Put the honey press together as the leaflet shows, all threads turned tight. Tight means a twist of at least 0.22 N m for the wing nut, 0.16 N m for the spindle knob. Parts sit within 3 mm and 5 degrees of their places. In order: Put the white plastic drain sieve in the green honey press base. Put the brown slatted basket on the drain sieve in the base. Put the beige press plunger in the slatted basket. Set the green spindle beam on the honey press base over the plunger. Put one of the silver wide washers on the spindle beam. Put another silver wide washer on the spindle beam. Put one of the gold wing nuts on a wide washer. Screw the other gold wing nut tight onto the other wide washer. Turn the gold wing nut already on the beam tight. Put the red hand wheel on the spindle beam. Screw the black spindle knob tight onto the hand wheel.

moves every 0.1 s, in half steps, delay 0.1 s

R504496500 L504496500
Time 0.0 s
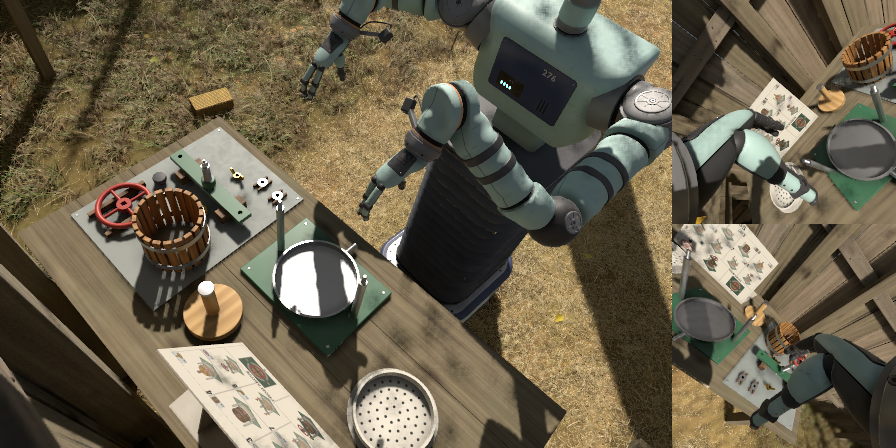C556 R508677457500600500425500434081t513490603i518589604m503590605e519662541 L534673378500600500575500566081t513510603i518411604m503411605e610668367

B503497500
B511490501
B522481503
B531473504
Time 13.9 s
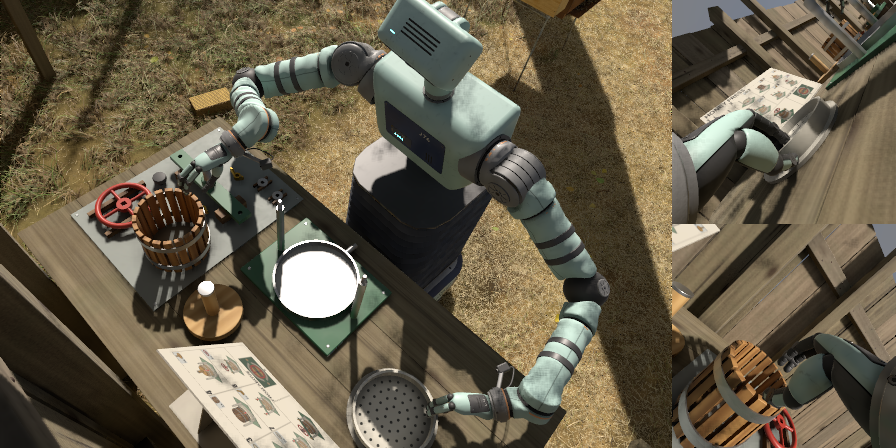C556 R438719414457585469432447450036t513515604i518564605m504564606e459723507 L572758306443582495582557508006t513468603i518450606m504450605e658731367

Lt499504501i500502500m500501500
Lt501495497i499510496m500504497
Lt502485492i499518492m500508495
L500498502t503478488i499521490m500510495
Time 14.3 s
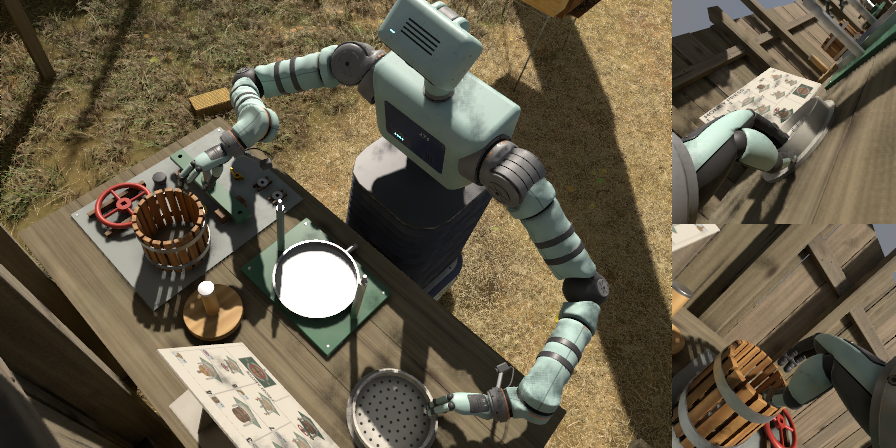C556 R438719414458585469432447450036t513515604i518564605m504564606e459723507 L572759306443582495582557508001t513465603i517452605m503451605e658731367

L500482502
L494464505
L481446512500502502500i500517492
L466436520500506502500m501509495
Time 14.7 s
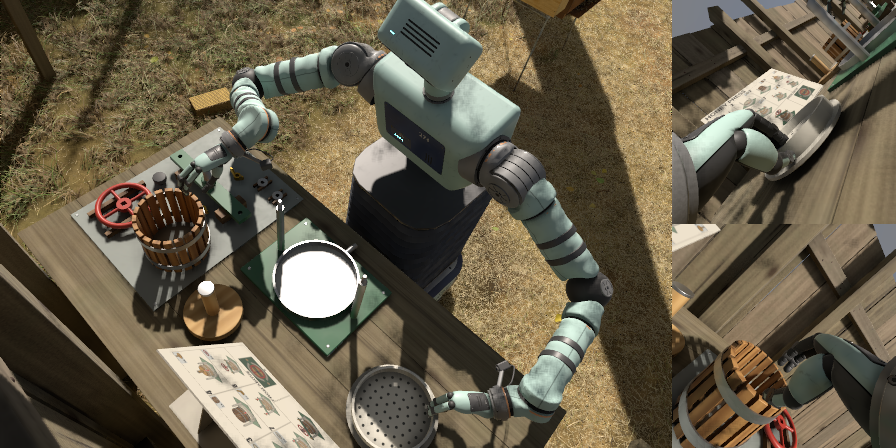C556 R438719413457585469432447449036t513515604i518564605m504564606e458723507 L571754307444582495582557508000t512465602i516453605m503452605e659729366

L452430525500510502500
L444426526500510502500e486460463
L445424528498510502500e484458461
L445424530498510502500e478460462
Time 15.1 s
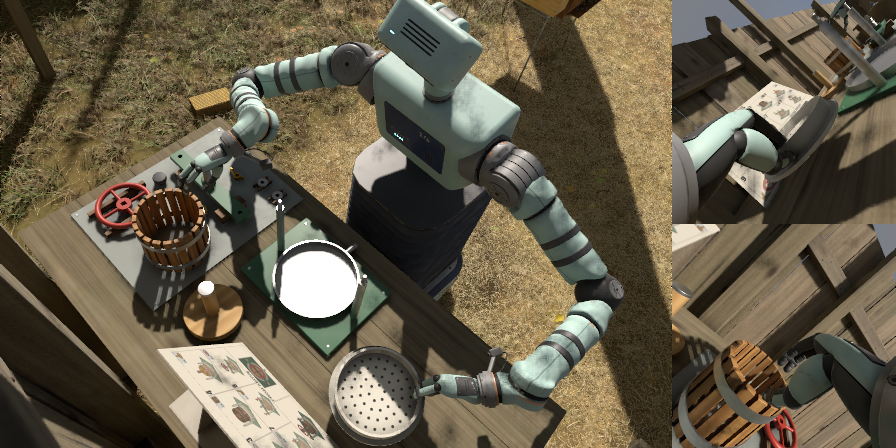C556 R438719413457585469432447449036t513515604i518564605m504564606e459723507 L559740312444583499582556502000t512465602i514453605m503453605e658721360

L445424528500510502500e472460463
L445424528500510502500e468460463
L445426530500510504500e464462464
L445428532500512504500
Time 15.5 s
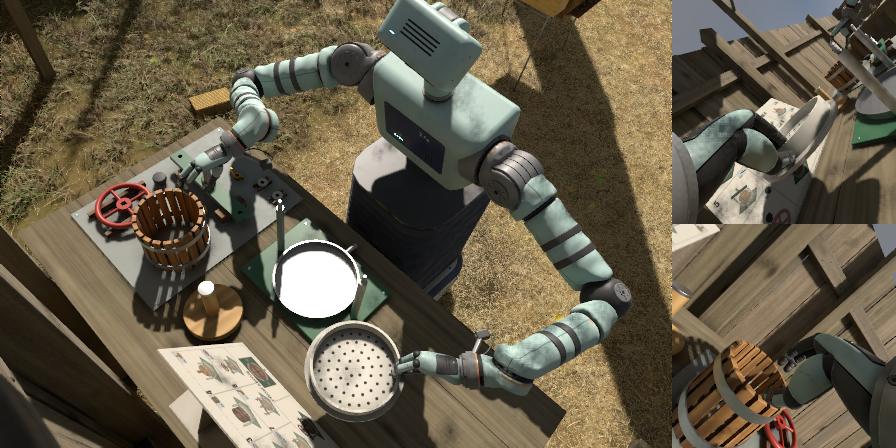C556 R438719413457585469432447449036t513515604i518564605m504564606e458723507 L547724318444583503582556496000t512464602i514453604m503453605e653711352

L448428540500512502500
L453432549500512502500
L460438562500512502500
L467446574500512502500
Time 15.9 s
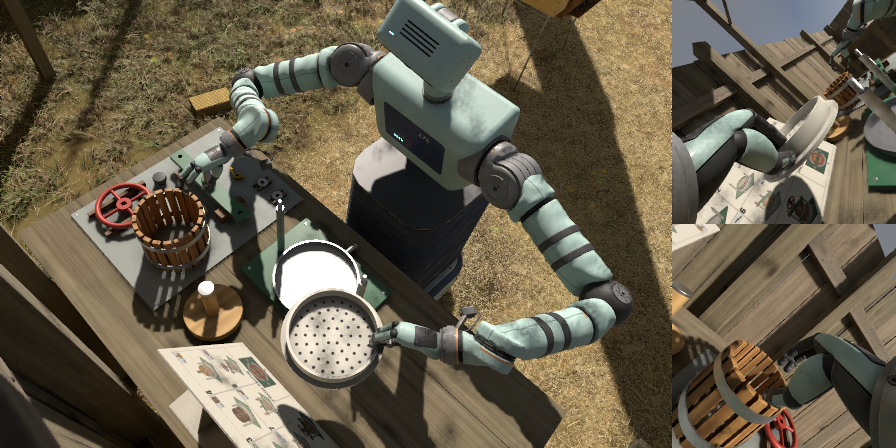C556 R438719413457585469432447450036t513515604i518564605m504564606e458723507 L535710327444582509582557488000t512464602i514453604m503453605e646702345

L476456581500512502500
L483466586500510504500e491472495
L492474593500510504500e496472498
L496482595500512502500e496474498
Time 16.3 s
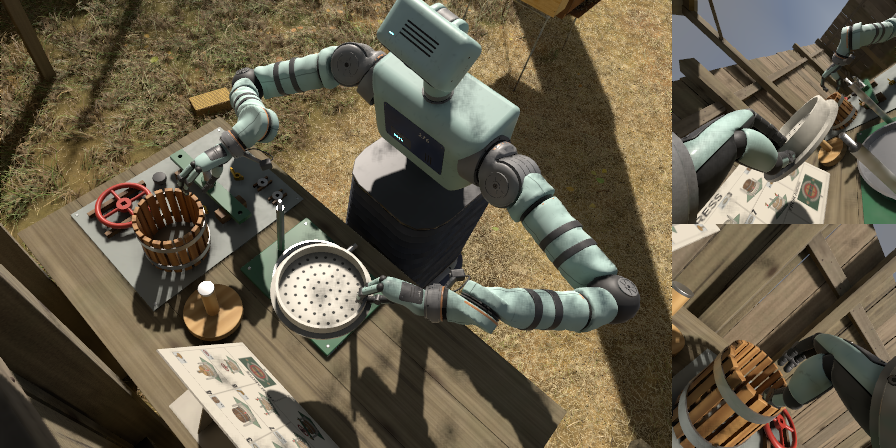C556 R438719413457585469432447450036t513515604i518564605m504564606e458723507 L530702345445582513580557482000t512464602i514453604m503453605e643693343

L498496595500514502500e492486497
L499512591502514502500e489498495
L500536578502510502500e489504495
L498560562500506502500
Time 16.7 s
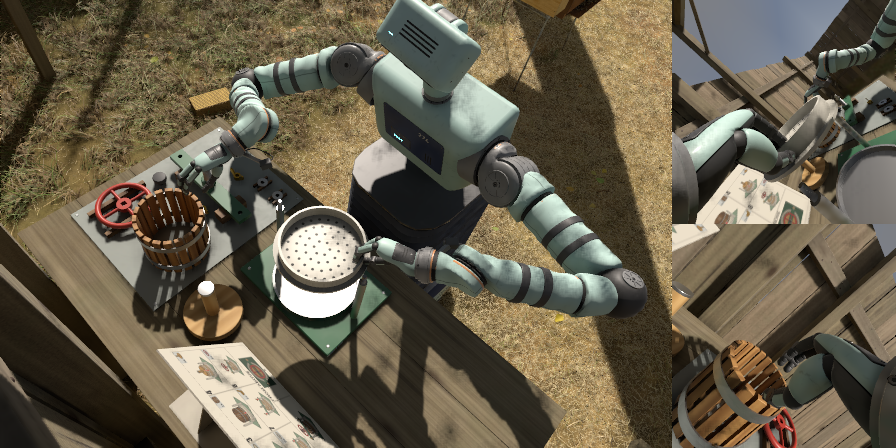C556 R438719414457585469432447450036t513515604i518564605m504564606e458723507 L529703365446582518578557475000t512464602i514453604m503453605e643687343

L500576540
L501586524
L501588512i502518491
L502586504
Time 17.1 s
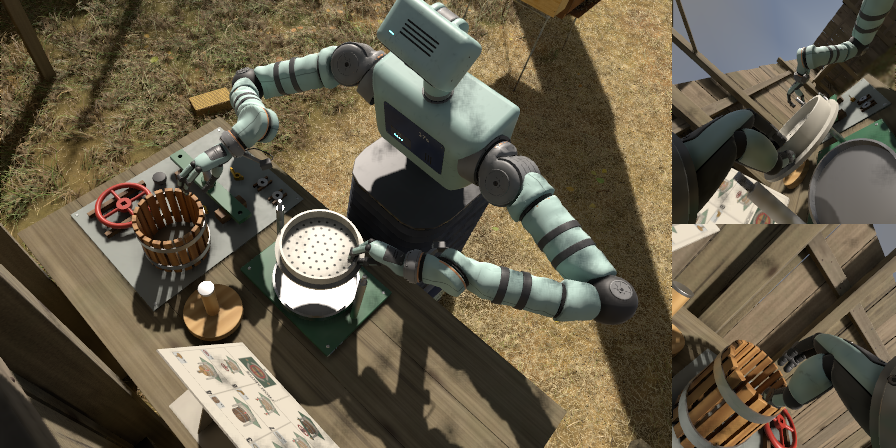C556 R438719414458585469432447449036t513515604i518564605m504564606e458723507 L529722373446582519577557473000t512464602i514453605m503453605e641692342

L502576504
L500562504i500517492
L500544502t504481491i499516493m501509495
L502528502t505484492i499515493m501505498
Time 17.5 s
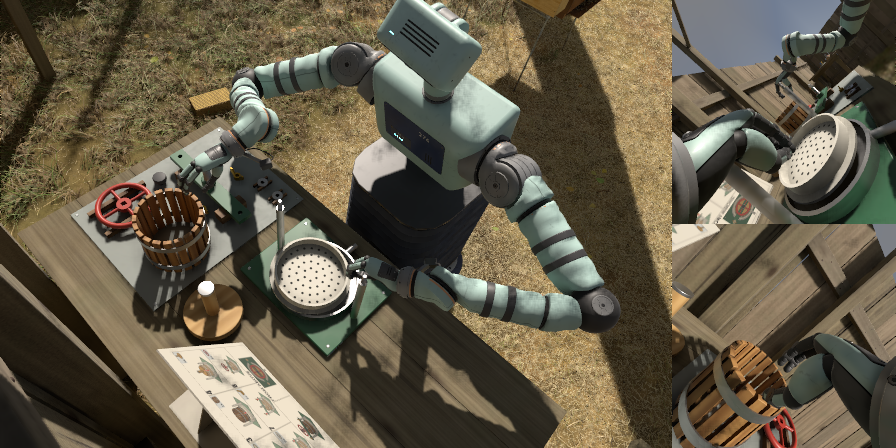C556 R438719414457585469432447450036t513515604i518564605m504564606e458723507 L529738373446582519577558473000t511459600i517457603m503456603e641705343

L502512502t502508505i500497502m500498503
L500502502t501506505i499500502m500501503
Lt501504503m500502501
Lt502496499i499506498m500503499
